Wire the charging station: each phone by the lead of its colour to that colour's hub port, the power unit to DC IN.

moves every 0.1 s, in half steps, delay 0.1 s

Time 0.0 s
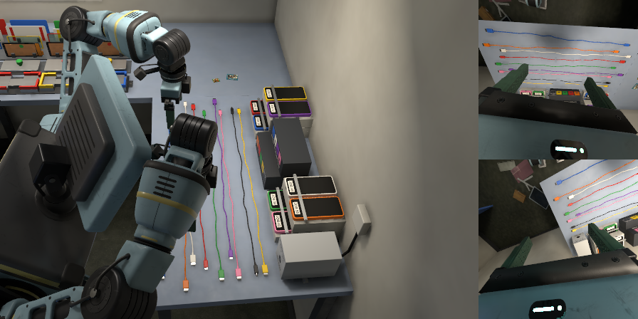C548 R489704394500600500507500600110e461685331 L468720485500600500507500600110e403680523

hold
R500494500 L500494500
R498478499e495480502 L498480499e503490506
R496460500e492462503 L497462501e506478510
R497450501501500498500e489452503 L497450501501500498500e503466506
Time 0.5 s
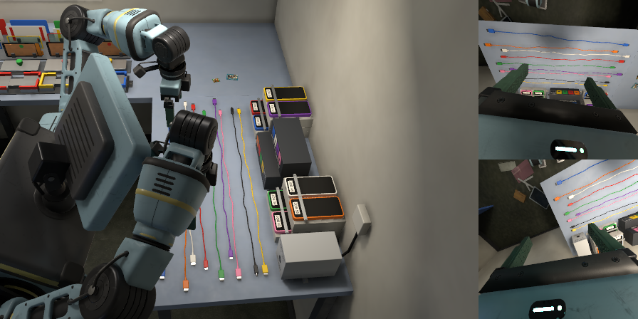C548 R488699394500600500507500600110e460680332 L467715485500600500507500600110e404677524

R499450502e489456508 L500450500e501462503
R500454500e492458507 L500456500e502462501
R500462500e494462503 L500462500e501462503
R503470499e497464501 L503468499e501462503
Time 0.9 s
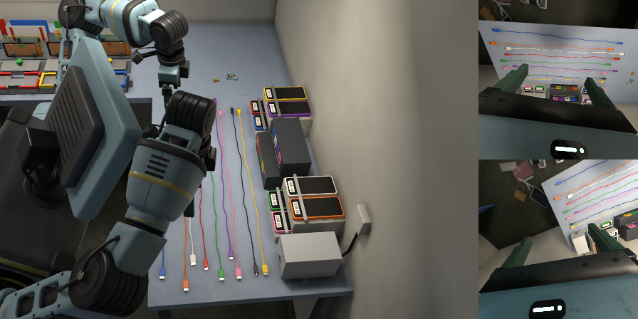C548 R488689394501600500507500600110e458671333 L467705485501600500507500600110e404669525

R504482500e499470497 L503480499499500502500e504466505
R504496500499500502500 L503494499e506484505
Le504498502
L502502501
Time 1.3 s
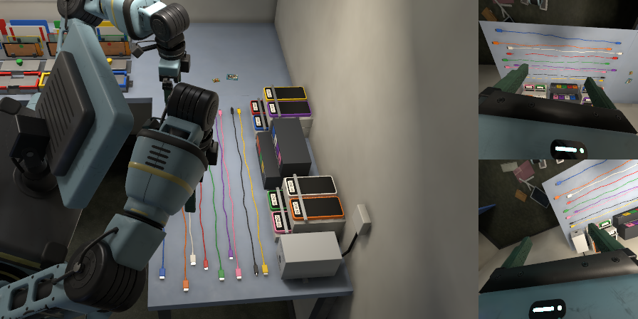C548 R489687394500600500507500600110e458668333 L468703484500600500507500600110e405665525

hold
hold
R498504486 L500500500500500500460
R497510467 L500500500500500500460
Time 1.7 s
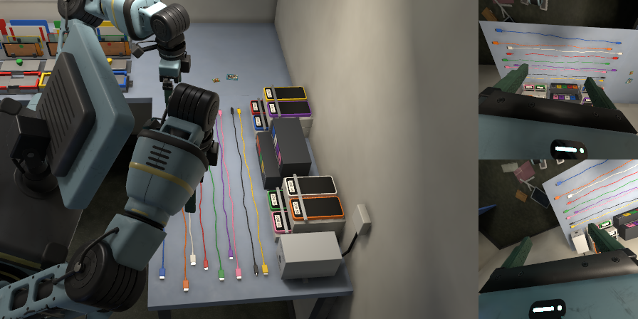C548 R488687393500600500507500600110e458668332 L468703485500600500507500600103e405665525

R494518438e489498426 L500500500500500500460
R491524414e482500405 L498498499500500500460
R487528399e482518391 L499498497500500500460
R488532392e483530394 L501500498500500500464
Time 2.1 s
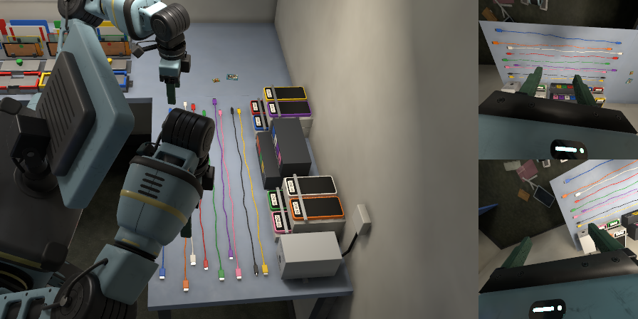C548 R486692376500600500507500600110e456669313 L468703485500600500507500600045e405665525

R488532392e475532397
R488532392500500500500e470536401
R487530392e467538408
R486530393e461538414
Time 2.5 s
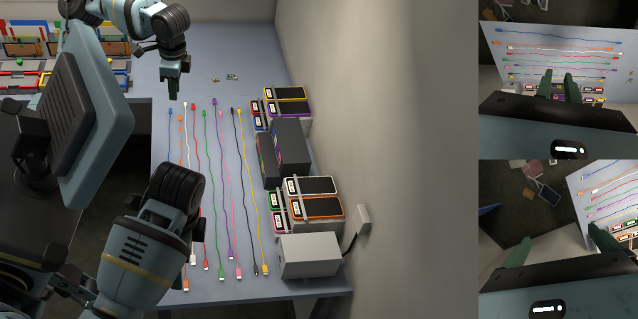C548 R484699353501600500507500600110e449677292 L468703485500600500507500600024e405665525

R487530399e458538421
R490528407e458536433
R494522429
R495512457
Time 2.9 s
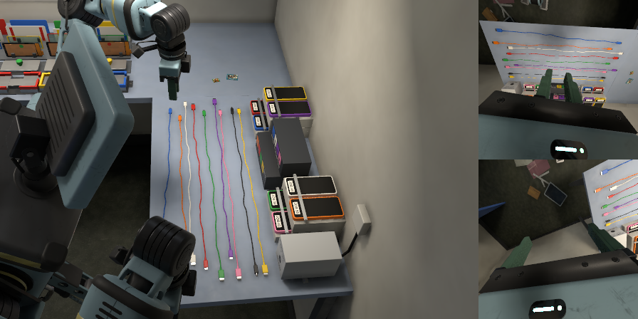C548 R482705333500600500507500600110e441685277 L468703484500600500507500600024e405665525

R499504481
L499500502
R500500500
hold
hold
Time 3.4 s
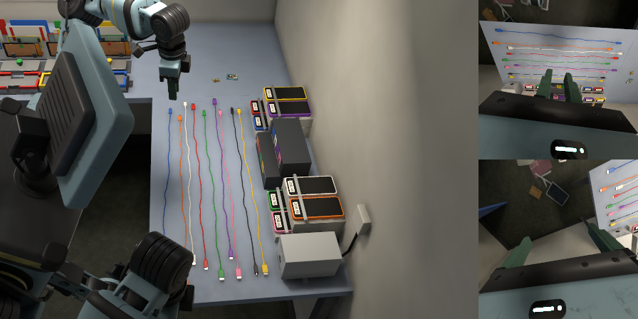C548 R481706331500600500507500600110e440686276 L468703485500600500507500600024e405665525

B499504500
B499512500
B498520500
B497527500
B496530500
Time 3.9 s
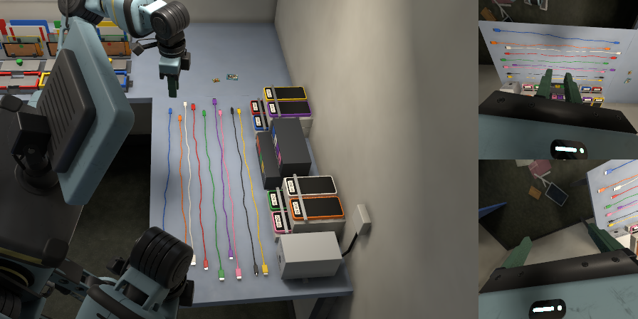C548 R481706336500600500507500600110e439686283 L468703490500600500507500600024e404665533

B496531500
B497528500
B498523500
B498516500
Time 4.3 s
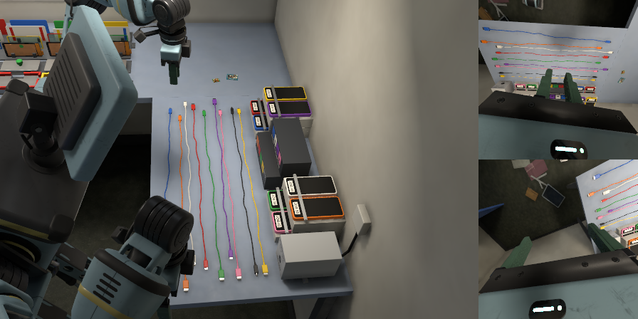C548 R480705350500600500507500600110e439686296 L467703504500600500507500600024e404665545

B499508500
hold
hold
hold
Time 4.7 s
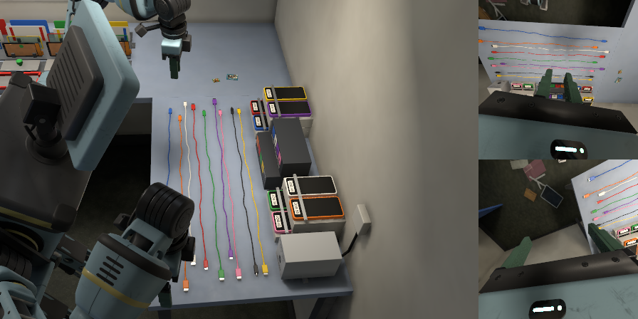C548 R480706353500600500507500600110e439686298 L467703507500600500507500600024e404665547

hold
hold
hold
hold
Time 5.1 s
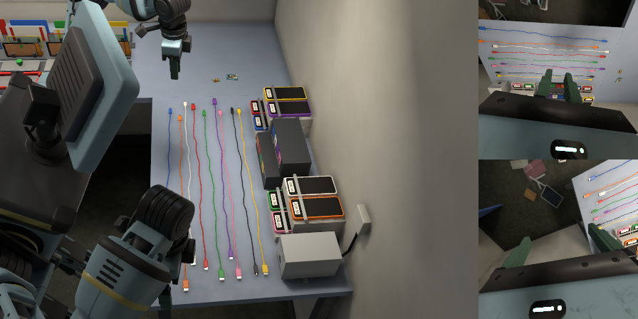C548 R480706353500600500507500600110e439686298 L467703506500600500507500600024e404665547

hold
L499500502
L499502506500498500500
L500506513499494497500
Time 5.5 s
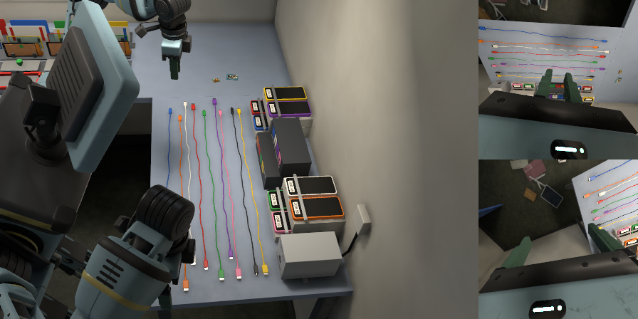C548 R480706353500600500507500600110e439686298 L467703507500600500507500600024e403665548

L500510522499492497500
L498512530499490497500e484518514
L497518537499488497500e478520516
L497522541498486495500e475528521
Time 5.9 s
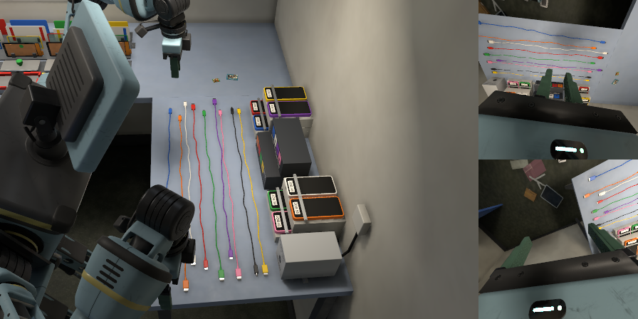C548 R480706353500600500507500600110e439686298 L466705512502600499501501600024e400669551

L497528546498484495500e475538526
L496534547497482496500e479544527
L497540546496482495500e481550528
L499546540496484495500
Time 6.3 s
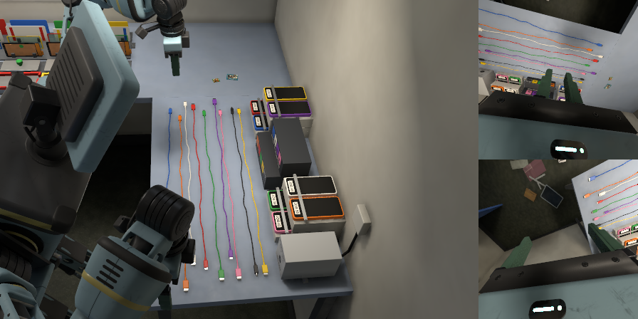C548 R480706353500600500507500600110e439686298 L466712521506600497489503599024e395679557

L501552537496486495500
L505556530496486498500e495562527
L509558523496488498500e505566525
L513562514497492496500e509564521
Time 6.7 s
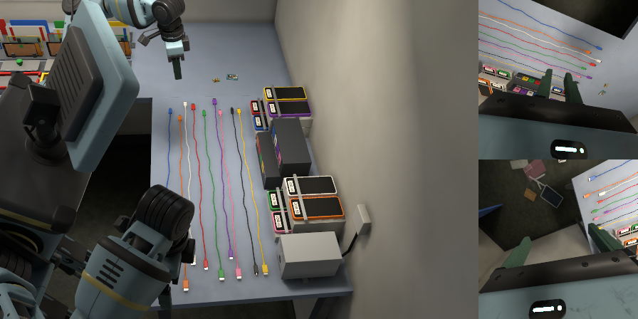C548 R480706353500600500507500600110e439686298 L466722528509599495479507598024e394688561

L517560502497494496500e515564519
L520558492499496497500e523562517
L524554485500500496500e530558511
L527552478502502496500e538556509
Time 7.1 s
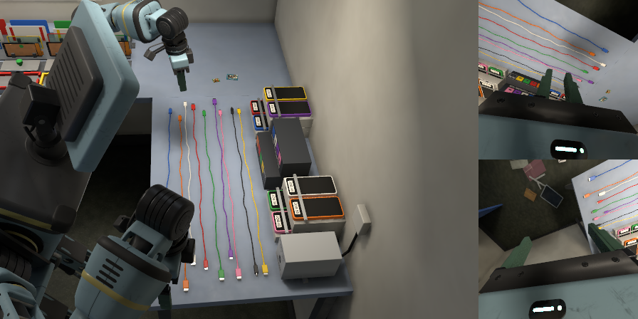C548 R480706353500600500507500600110e439686298 L470736528512599493475510596024e399705566

L531544471503504495500e545548505
L531538467504506493500e544538503
L530532464505506494500
L528526463505506494500
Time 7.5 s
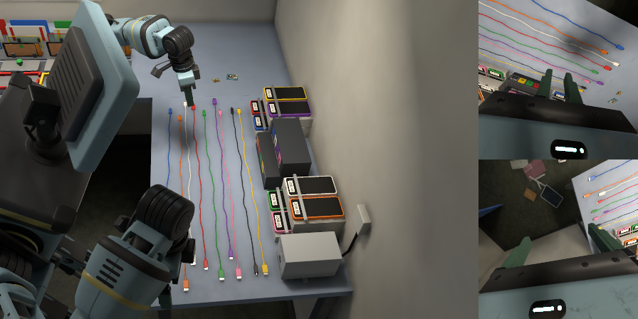C548 R480706353500600500507500600110e439686298 L477745522516599495479509597024e408714566

L527522465506508492500
L524516467508508493500e541514494
Re497496501 L521512468508506493500e538506493
L519508472505506494500e532502494
